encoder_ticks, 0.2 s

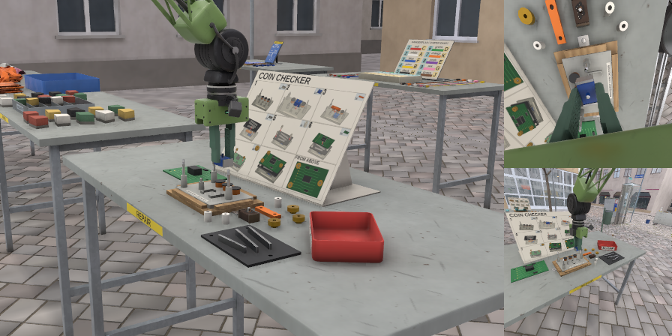R joints -3 38 99 0 43 -93, 872 43 947, 0 0 -100, -100 -10 0, 25. Torso joints 603. Base. Camera 264 -1069 1245, 51 83 -24, 85 -52 0
2014,2486,3171,2049,2533,995,25,603,0,0,2048

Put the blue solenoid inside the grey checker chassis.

2000,2500,3203,2051,2489,1039,14,603,0,0,2048
